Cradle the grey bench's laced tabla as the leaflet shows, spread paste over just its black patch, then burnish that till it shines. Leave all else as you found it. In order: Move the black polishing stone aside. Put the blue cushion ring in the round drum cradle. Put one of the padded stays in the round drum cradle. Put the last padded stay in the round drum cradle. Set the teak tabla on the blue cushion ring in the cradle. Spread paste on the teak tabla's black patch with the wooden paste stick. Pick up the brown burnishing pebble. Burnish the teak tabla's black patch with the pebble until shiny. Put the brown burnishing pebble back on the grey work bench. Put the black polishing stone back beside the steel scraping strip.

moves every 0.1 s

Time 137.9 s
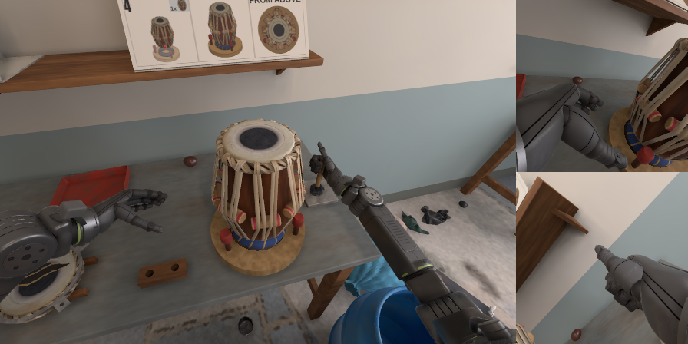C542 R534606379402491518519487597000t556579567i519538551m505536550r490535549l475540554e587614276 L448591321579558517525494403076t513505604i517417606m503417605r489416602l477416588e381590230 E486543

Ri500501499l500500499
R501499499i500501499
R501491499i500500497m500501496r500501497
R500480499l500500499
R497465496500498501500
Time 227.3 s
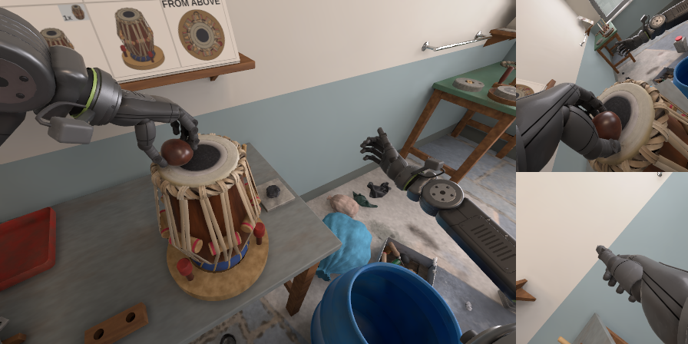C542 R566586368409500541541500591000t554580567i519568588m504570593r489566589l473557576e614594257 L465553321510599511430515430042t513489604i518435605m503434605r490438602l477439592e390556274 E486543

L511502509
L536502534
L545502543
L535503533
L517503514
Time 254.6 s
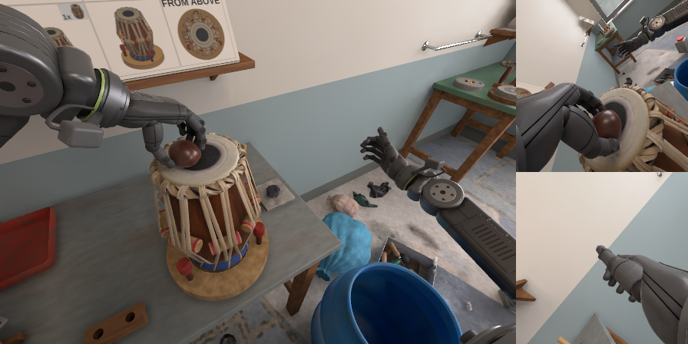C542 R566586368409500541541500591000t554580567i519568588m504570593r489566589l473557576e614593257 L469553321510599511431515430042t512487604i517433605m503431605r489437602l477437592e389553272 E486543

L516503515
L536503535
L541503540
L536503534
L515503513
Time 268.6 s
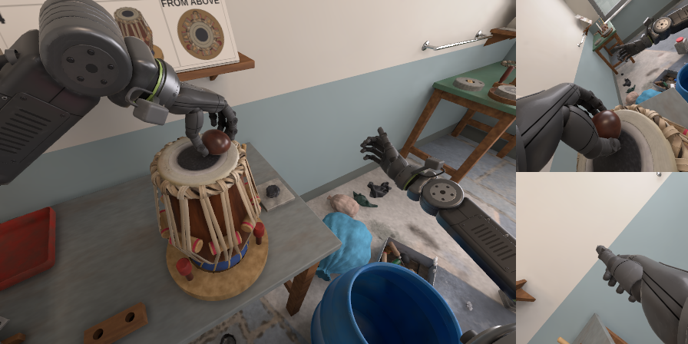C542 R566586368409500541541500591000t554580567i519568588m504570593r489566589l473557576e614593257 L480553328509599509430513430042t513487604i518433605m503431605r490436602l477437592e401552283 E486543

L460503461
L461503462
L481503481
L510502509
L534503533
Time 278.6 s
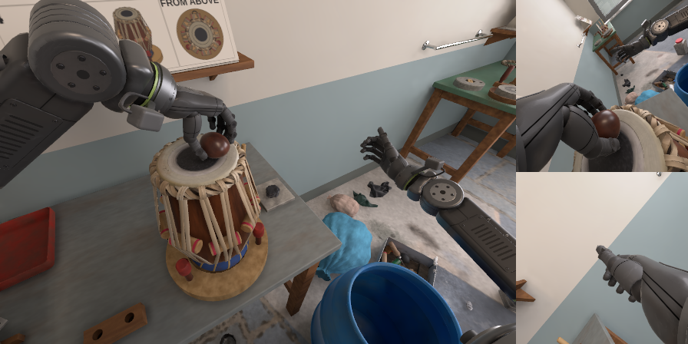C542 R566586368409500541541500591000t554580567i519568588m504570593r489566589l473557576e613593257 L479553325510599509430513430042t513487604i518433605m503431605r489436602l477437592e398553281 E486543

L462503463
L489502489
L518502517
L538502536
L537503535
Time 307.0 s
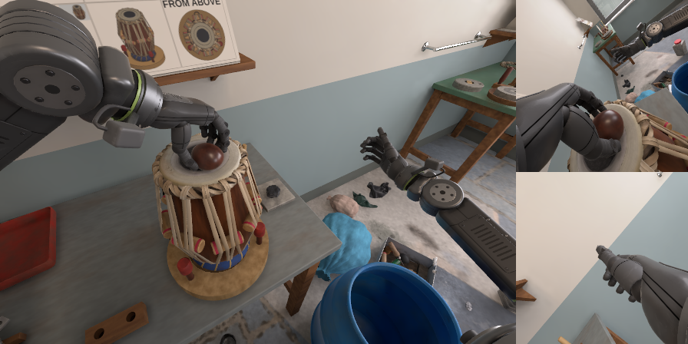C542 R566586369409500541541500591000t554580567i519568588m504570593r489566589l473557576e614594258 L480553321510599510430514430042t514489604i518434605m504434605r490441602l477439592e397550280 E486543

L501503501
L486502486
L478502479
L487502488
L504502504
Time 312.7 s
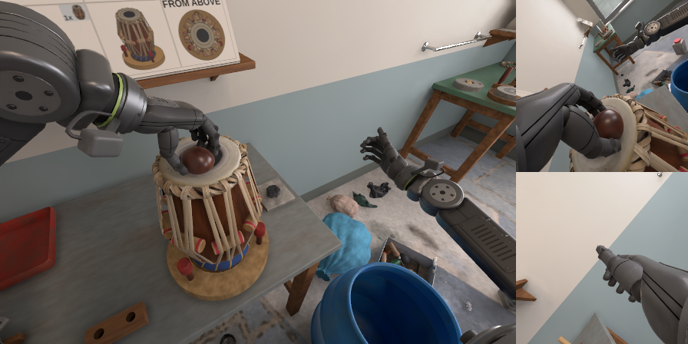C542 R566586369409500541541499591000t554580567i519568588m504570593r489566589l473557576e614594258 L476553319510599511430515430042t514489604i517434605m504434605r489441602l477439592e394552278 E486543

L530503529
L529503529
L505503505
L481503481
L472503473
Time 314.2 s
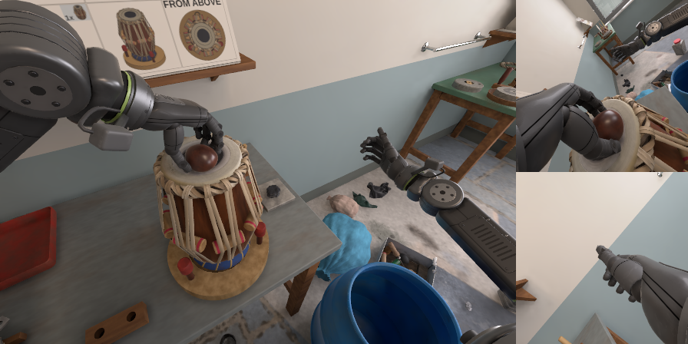C542 R567586369409500541541499591000t554580567i519568588m504570593r489566589l473557576e615594258 L478553321510599510430514430042t513489604i517434605m504434605r489441602l477439592e396553279 E486543

L538503537
L516503515
L486503485
L465502465
L464503465
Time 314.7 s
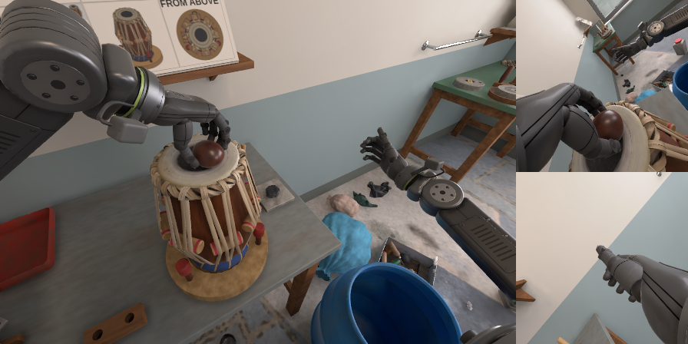C542 R566586368409500541541500591000t554580567i519568588m504570593r489566589l473557576e613593257 L479553322510599510430514430042t513489604i517434605m504434605r489441602l477439592e397552280 E486543

L490503491
L519503518
L531503530
L525503524
L499503499
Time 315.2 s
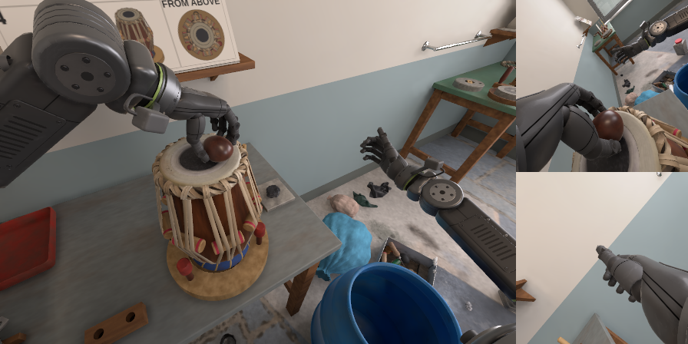C542 R566586369409500541541500591000t554580567i519568588m504570593r489566589l473557576e614593257 L483553326510599509430513430042t513489604i517435605m504434605r489441602l477439592e401552284 E486543

L476503476
L471503472
L482503483
L508503508
L527503526
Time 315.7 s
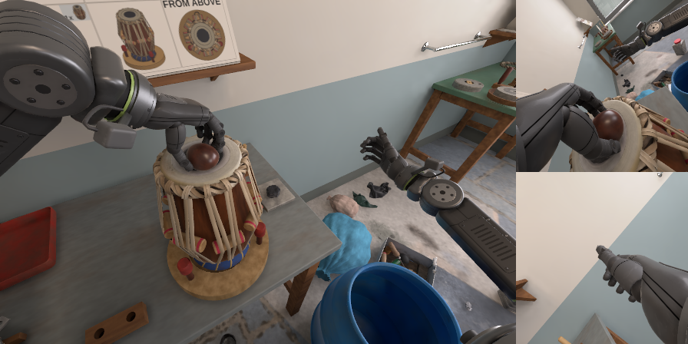C542 R566586369409500541541500591000t554580567i519568588m504570593r489566589l473557576e614594258 L478553322510599510430514430042t513489604i517435605m504434605r489441602l477439592e396553280 E486543

L525503524
L509503508
L483503483
L467502468
L476503477
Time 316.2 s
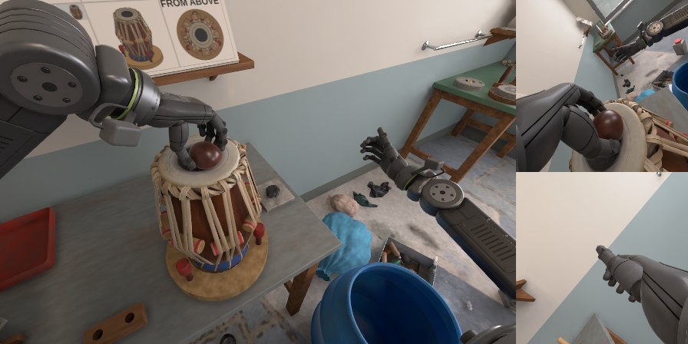C542 R566586368409500541541500591000t554580567i519568588m504570593r489566589l473557576e614593257 L476553320510599510430514430042t513489604i517434605m504434605r489441602l477439592e396553280 E486543

L497503497
L523503522
L535503534
L521503520
L495503495i499519496
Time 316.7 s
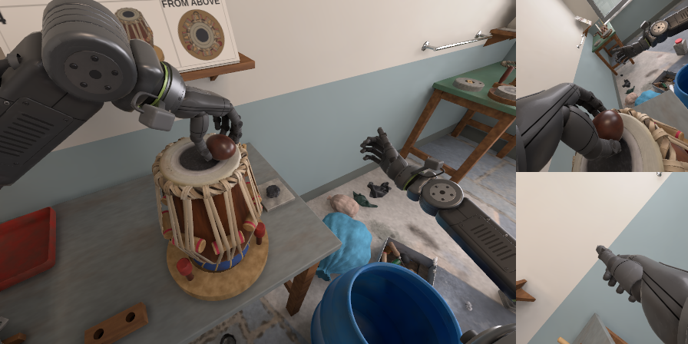C542 R566586369409500541541500591000t554580567i519568588m504570593r489566589l473557576e613593257 L483553326509599509430513430042t513489604i517434605m504434605r489441602l477439592e402552284 E486543

L470502470
L460503461
L479503481
L507502507
L519503518
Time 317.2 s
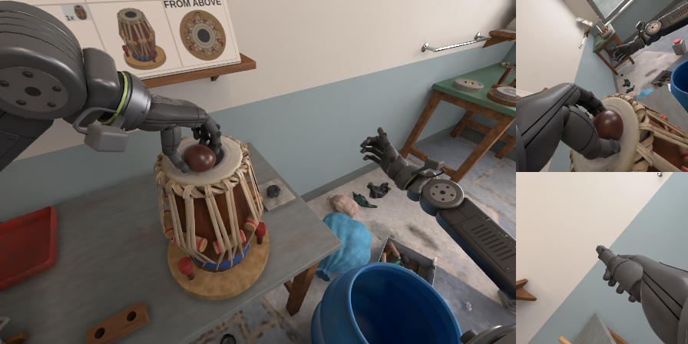C542 R567586369409500541541500591000t554580567i519568588m504570593r489566589l473557576e614594258 L477553320510599510430514430042t513489604i517434605m504434605r489441602l477439592e395553279 E486543

hold
L505503505
hold
hold
L497503497
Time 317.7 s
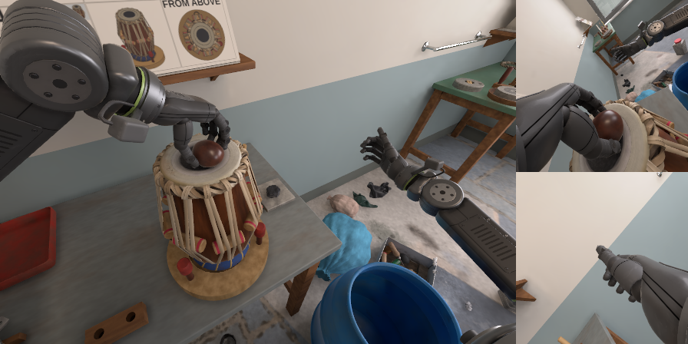C542 R566586369409500541541500591000t554580567i519568588m504570593r489566589l473557576e614594257 L479553322510599510430514430042t513489604i517434605m504434605r489441602l477439592e398553281 E486543

L485503485
L476503476
L490503490
L514503515
L534503534
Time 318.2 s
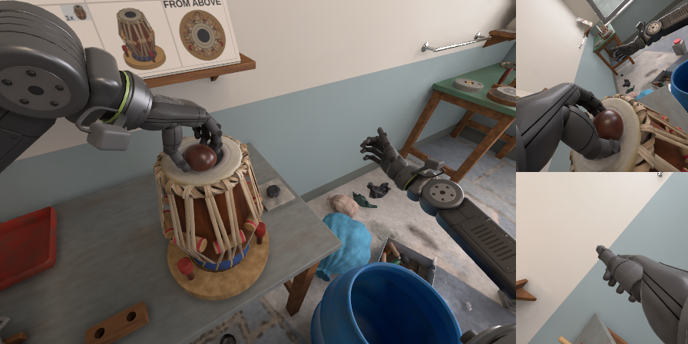C542 R567586369409500541541499591000t554580567i519568588m504570593r489566589l473557576e615594258 L478553322510599510430514430042t513489604i517434605m504434605r489441602l477439592e396553279 E486543

L537503536
L512503510
L482503481
L464503465
L465503466
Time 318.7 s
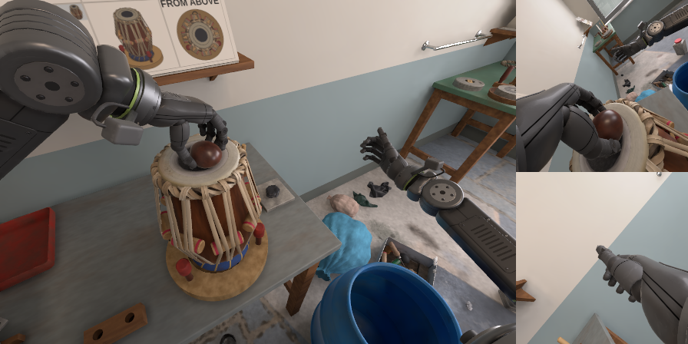C542 R566586368409500541541500591000t554580567i519568588m504570593r489566589l473557576e614593257 L476553320510599510430515430042t513489604i517434605m504434605r489441602l477439592e397553280 E486543

L491502492
L519503519
L534503533
L531503529
L505503503
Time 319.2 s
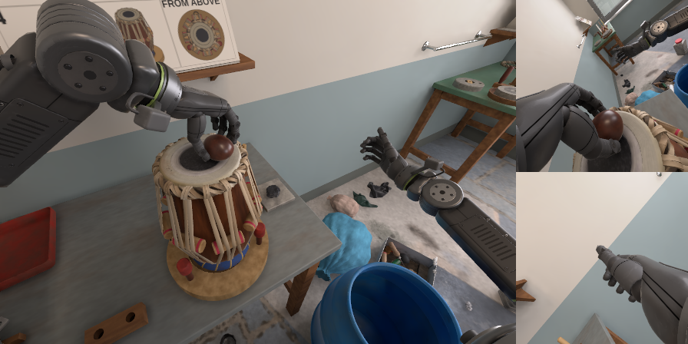C542 R566586369409500541541500591000t554580567i519568588m504570593r489566589l473557576e614593257 L483553327510599509430513430042t513489604i517434605m504434605r489441602l477439592e401552284 E486543

L478503478
L465503467
L470503472
L496502497
L522503521
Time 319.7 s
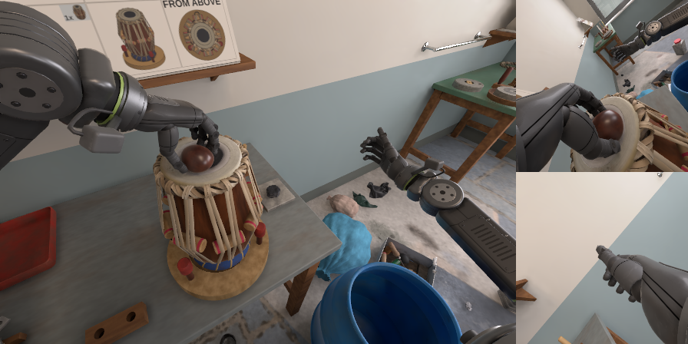C542 R566586369409500541541500591000t554580567i519568588m504570593r489566589l473557576e614594258 L476553320510599510430515430042t513489604i517434605m504434605r489441602l477439592e395554278 E486543

L532503531
L527503525
L501503500
L476503476
L466503467
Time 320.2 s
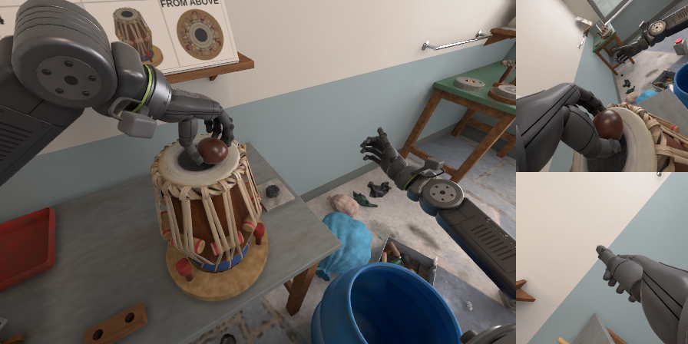C542 R566586368409500541541500591000t554580567i519568588m504570593r489566589l473557576e613593257 L478553322510599510430514430042t513489604i517434605m504434605r489441602l477439592e399553282 E486543

L472503474
L499503499
L523503523
L532503531
L525503525
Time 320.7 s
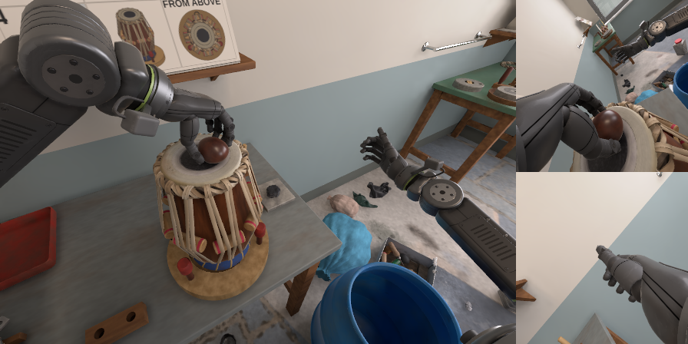C542 R566586369409500541541500591000t554580567i519568588m504570593r489566589l473557576e614594257 L482553326510599509430514430042t513489604i517434605m504434605r489441602l477439592e400553283 E486543

L500503499
L476503476
L466503467
L472503474
L499502499
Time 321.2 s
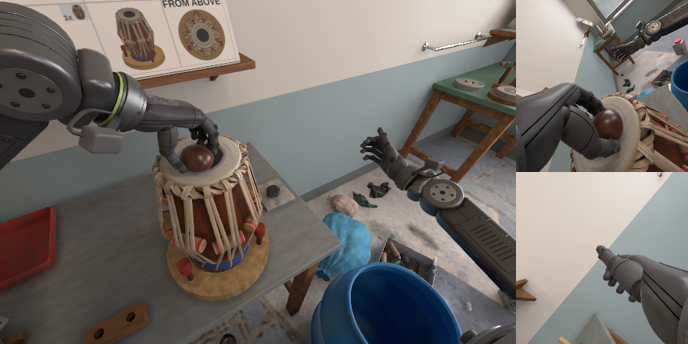C542 R566586369409500541541500591000t554580567i519568588m504570593r489566589l473557576e614594257 L475553319510599511430515430042t513489604i517434605m504434605r489441602l477439592e394554278 E486543

L524502523
L533503532
L527503526
L501503500
L476503476
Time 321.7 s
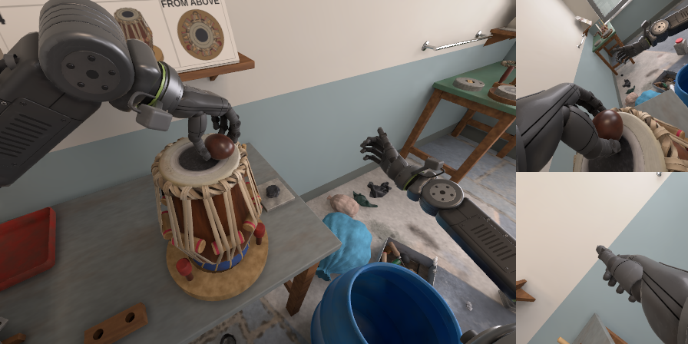C542 R566586368409500541541500591000t554580567i519568588m504570593r489566589l473557576e613593257 L482553326510599510430514430042t513488604i517434605m504434605r489441602l477439592e401552284 E486543

L465503466
L469503471
L496503496
L522503522
L535503534
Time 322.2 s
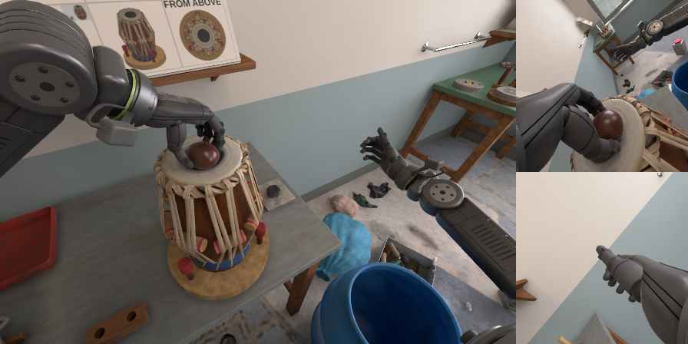C542 R567586369409500541541500591000t554580567i519568588m504570593r489566589l473557576e614594258 L479553323510599510430514430042t513489604i517434605m504434605r489441602l477439592e397553280 E486543

L531503530
L505503503
L477503477
L463503463
L465503466
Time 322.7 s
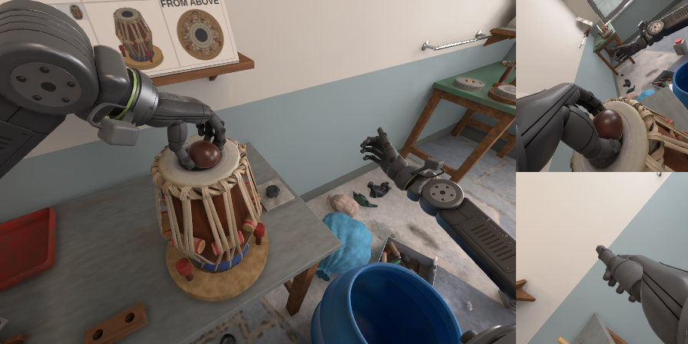C542 R566586368409500541541500591000t554580567i519568588m504570593r489566589l473557576e613593257 L477553322510599510430514430042t513488604i517434605m504434605r489441602l477439592e396553279 E486543

L491502492
L520503520
L537503536
L537503535
L510503509
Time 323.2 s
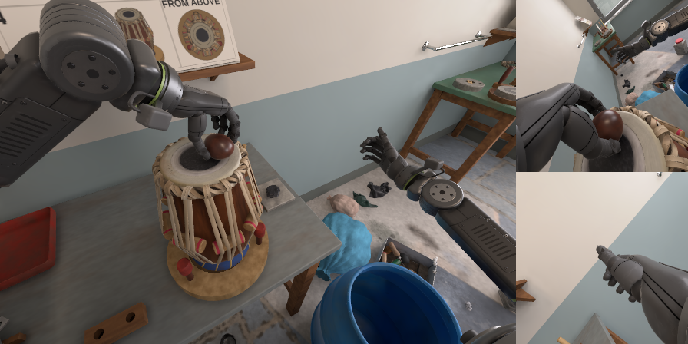C542 R566586369409500541541500591000t554580567i519568588m504570593r489566589l473557576e614593257 L484553328510599509430513430042t513489604i517434605m504434605r489441602l477439592e402552284 E486543

L480503481
L460502461
L458503459
L484503485
L517502516
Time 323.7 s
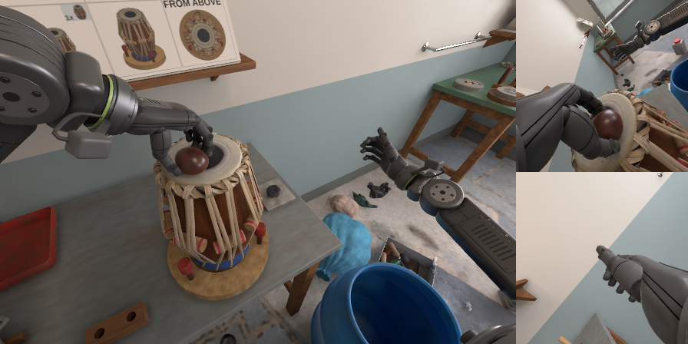C542 R567586369409500541541499591000t554580567i519568588m504570593r489566589l473557576e615594258 L474553318510599511430515430042t513489604i517434605m504434605r489441602l477439592e393554277 E486543

L541502540
L545503543
L518503517
L485503484t503466490i501520496m500513496r500503500
L459502460
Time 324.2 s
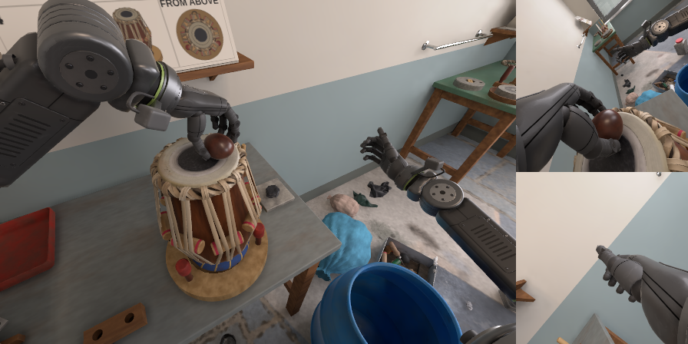C542 R566587368409500541541500591000t554580567i519568588m504570593r489566589l473557576e613593257 L482553327509599509430513430042t513488604i517434605m504433605r489440602l477439592e401552284 E486543

L454503455
L478503479
L509503509
L535503534
L542503540i498519496r500501499
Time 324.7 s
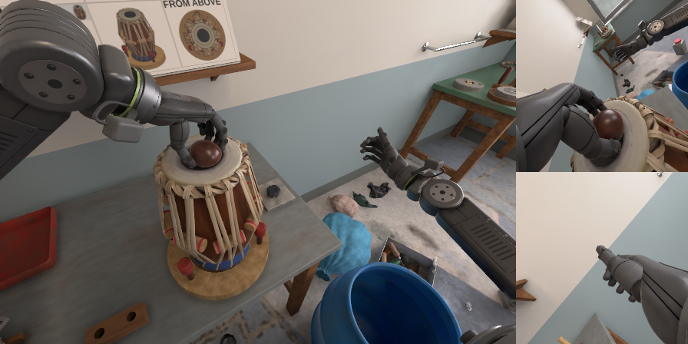C542 R566586369409500541541500591000t554580567i519568588m504570593r489566589l473557576e614594258 L479553324510599510430514430042t513489604i519434606m504434605r489441602l477439592e397553281 E486543

L523503522
L496503495
L470502471m500513497r501503500
L460502461
L476503477
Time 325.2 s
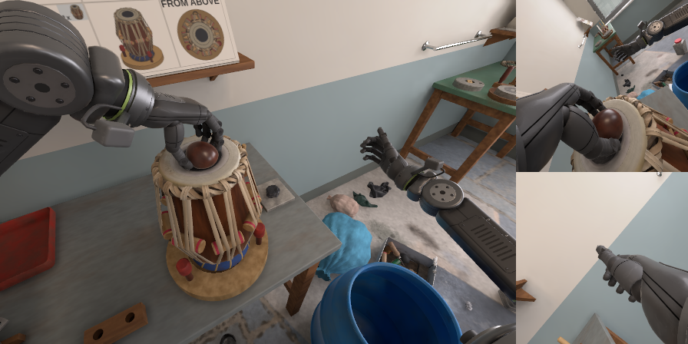C542 R566586368409500541541500591000t554580567i519568588m504570593r489566589l473557576e614593257 L475553320510599511430515430042t514488604i518433605m503433605r489441602l477439592e396554279 E486543

L499503499
L511503510
L509503509i500521496r500501499
hold
hold
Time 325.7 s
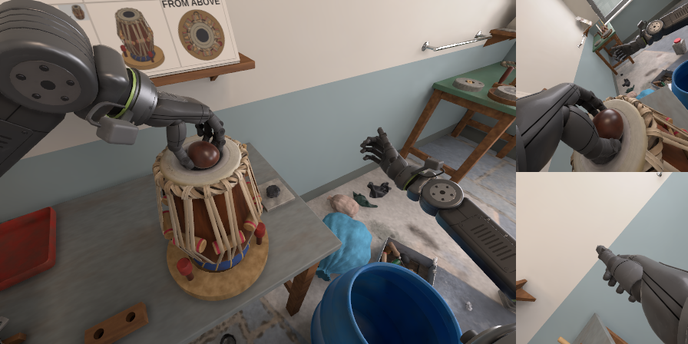C542 R566586369409500541541500591000t554580567i519568588m504570593r489566589l473557576e614594257 L477553322510599510430514430042t514488604i519434606m503434605r489441602l477439592e396553280 E486543

L500503500t501467490i499520496r500503499
Le499498500
L500501500
L500500500t500474494i499515497m500510497r501501500e497492497
Lt500491499i500505499m500503499r501500500
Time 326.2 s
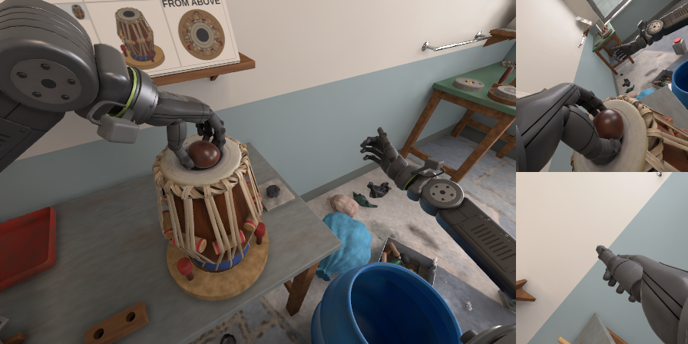C542 R566586369409500541541500591000t554580567i519568588m504570593r489566589l473557576e614593257 L477553322510599510430514430042t514489604i518434606m503434605r489441602l477439592e396552279 E486543

Lt500501500i500499500m500499500r500499500l500499500
Li500498500m500498500r500498500l500498500
Lt500501500i500497500m500498500r499498500l500497500
Lt500501500i500497500m500497500r500497500l500497500
Lt500505499i500495500m500494500r500493500l500493500
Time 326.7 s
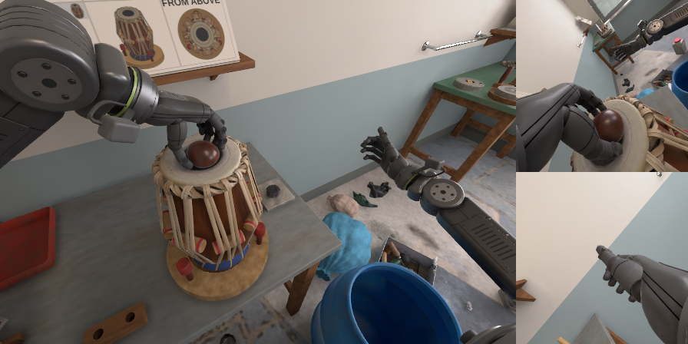C542 R566586368409500541541500591000t554580567i519568588m504570593r489566589l473557576e614593257 L477553322510599510430513430049t514493604i518430605m503431605r489438602l477436592e395551279 E486543

Lt500506500i500495500m500494500r500488500l500488500
Lt499504500i499497500m500497500r501489500
Lt499500500
Lt499498500
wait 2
L500499497t500499500
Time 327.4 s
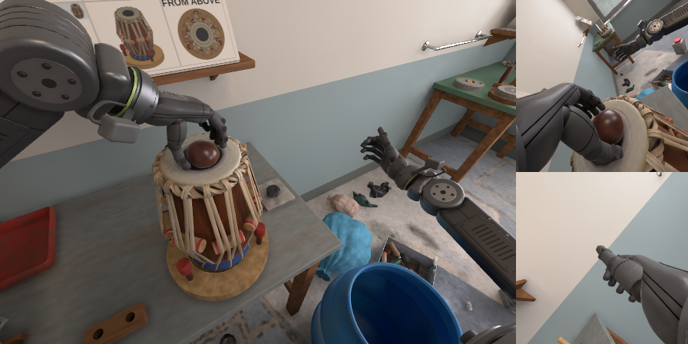C542 R566586368409500541541500591000t554580567i519568588m504570593r489566589l473557576e614593257 L477553322510599510430514430056t513495604i518427605m503427605r490426602l477425592e395551279 E486543

L500498496e497493497
hold
hold
hold
hold
Lt500496500i500502500m500503500r500503500l500502500
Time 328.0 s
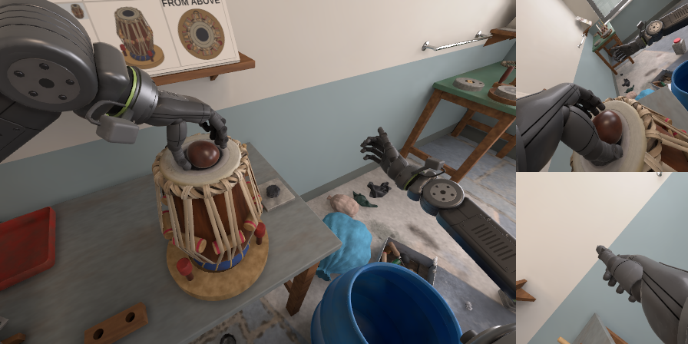C542 R566586368409500541541500591000t554580567i519568588m504570593r489566589l473557576e614593257 L477553321510599510430514430055t513495604i518427605m503427605r490426602l477425592e395549278 E486543

Lt500493500i500504500m500505500r500505500l500504500
Li500504500r500505500l500503500
Lt500494500i500505500m500505500r500505500l499501499
Lt500501500i500505500m500505500r500505500l499498498
Lt500501500i500505500m500499500r500505500
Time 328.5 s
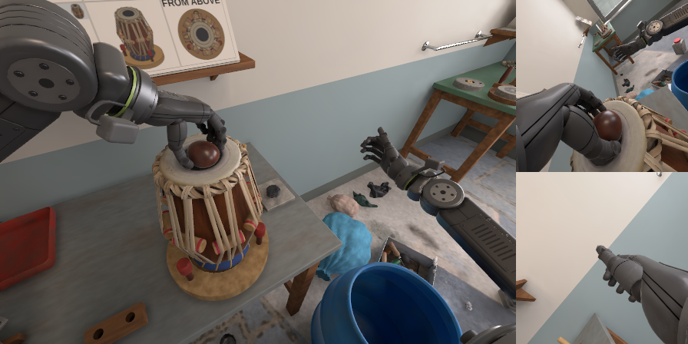C542 R566586368409500541541500591000t554580567i519568588m504570593r489566589l473557576e614593257 L477553321510599510430514430046t513491604i518432605m503432605r490434602l477431593e395549278 E486543

Lt500494500i500502500m500501500l500501498
Lt501479497i500507499m500503499l500505499
Lt502467492i500513497m500508498l500505500
Lt503467491i500517497m500509498
Lt502468490i499520496m500512497r500504500l500502500
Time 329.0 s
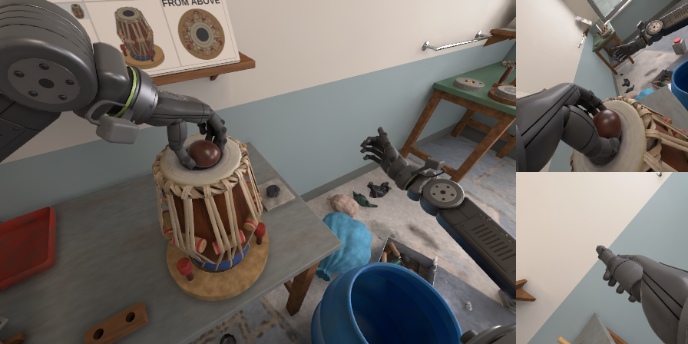C542 R566586368409500541541500591000t554580567i519568588m504570593r489566589l473557576e614593257 L477553321510599510430514430042t513486604i518432605m503431605r490436602l477435592e395549278 E486543

Lm501513497l500502500
hold
Lr500504499
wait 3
L499502499501499499500
hold
L499503499
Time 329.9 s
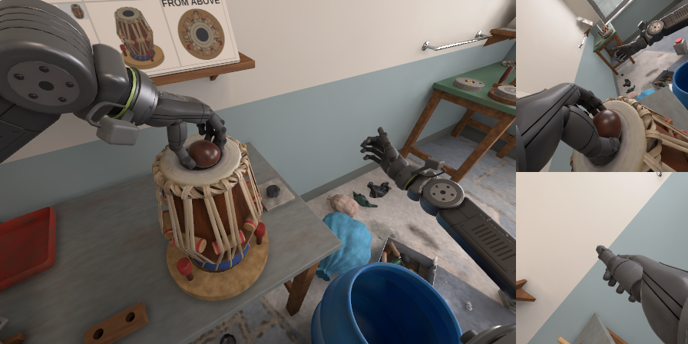C542 R566586368409500541541500591000t554580567i519568588m504570593r489566589l473557576e614593257 L477553321510599510430515430042t513486604i518432605m503431605r489438602l477437592e394549278 E486543

L492502491500500500500
L478502478
L482502482
L503501504
L529502529
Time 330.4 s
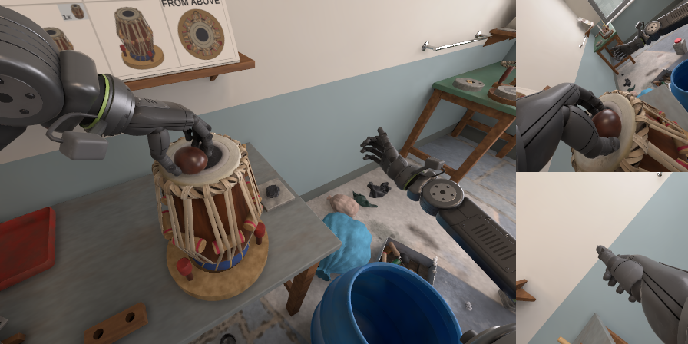C542 R566586369409500541541500591000t554580567i519568588m504570593r489566589l473557576e614593258 L473553318510599511430515430042t513486604i518432605m503432605r489437602l477437592e391550275 E486543

L546503545
hold
L503503501
L472502472
L454502455
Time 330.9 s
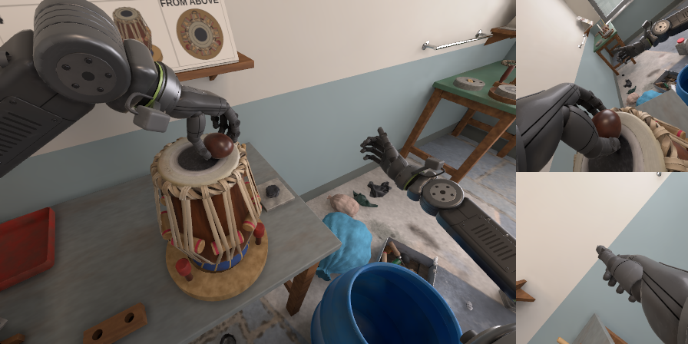C542 R566586368409500541541500591000t554580567i519568588m504570593r489566589l473557576e613593257 L481553325510599510430514430042t513486604i518432605m503431605r489437602l477437592e397549281 E486543

L464502464
L491501490
L520502518t500469490m501512498r501504500
L538502537
L535503533
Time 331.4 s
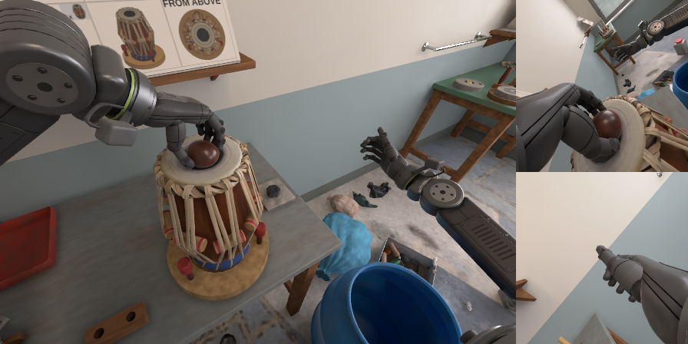C542 R566586369409500541541500591000t554580567i519568588m504570593r489566589l473557576e614593258 L479553323510599510430514430042t513487604i518433605m503432605r489438602l477437592e396550280 E486543

L515503514
L489503488
L467502468
L464502465
L477502477
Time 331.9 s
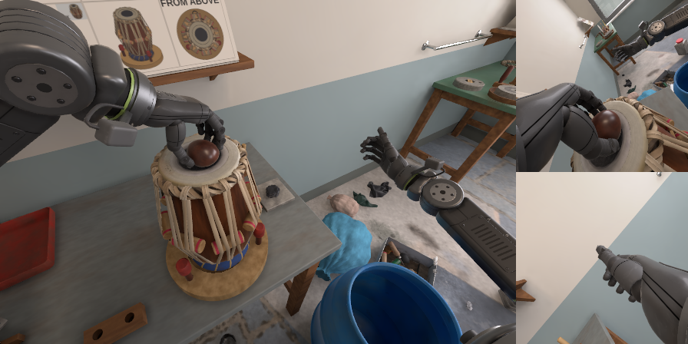C542 R566586368409500541541500591000t554580567i519568588m504570593r489566589l473557576e614593257 L477553321510599511430515430042t512487604i518433605m503432605r489437602l477437592e393551276 E486543

L501501500
L525502524
L534502533t503468491i499518497r501505499
L529503527
L508503506
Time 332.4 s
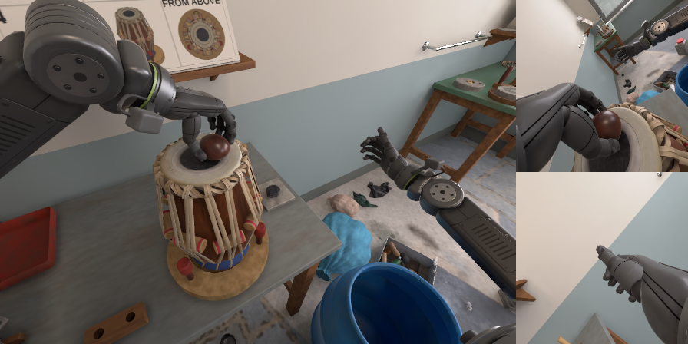C542 R566586369409500541541500591000t554580567i519568588m504570593r489566589l473557576e614593257 L482553327510599510430514430042t512487604i518433605m504432605r489438602l477437592e400550283 E486543

L481503481
L466502467
L463502464
L481502481
L509501509
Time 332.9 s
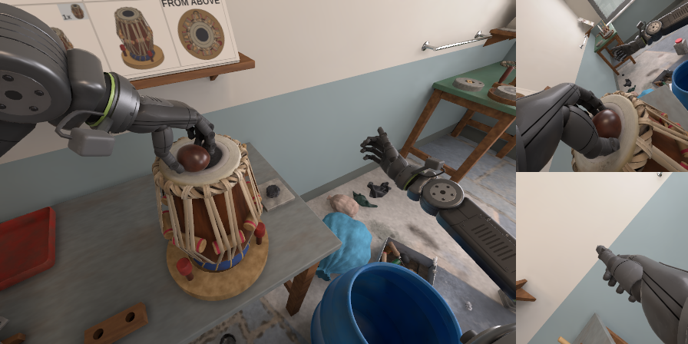C542 R566586368409500541541500591000t554580567i519568588m504570593r489566589l473557576e614593257 L473553318511599511430515430042t513486604i518432606m504431605r489437602l477437592e391552275 E486543

L532502531
L543503542
L529503526
L498503496
L468502468
